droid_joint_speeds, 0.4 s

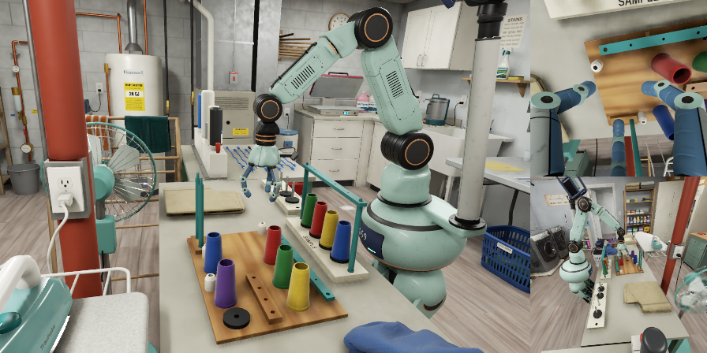R joints 4 15 113 0 44 -59, 420 -31 172, 0 -1 -100, 57 82 -1, 69, tips 0 -42 147, 37 21 147, -36 21 146. Torso joints 270. Base. Camera 683 919 525, -26 -92 -29, -97 25 5

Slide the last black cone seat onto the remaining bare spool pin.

[-0.49, 0.23, -0.36, -0.09, 0.13, 0.59, 0.51, 0.000, 0.000, 0.000, 0.000, 0.000, 0.000, 0.000, 0.000, 0.000, 0.000, 0.000, 0.000, 0.000]
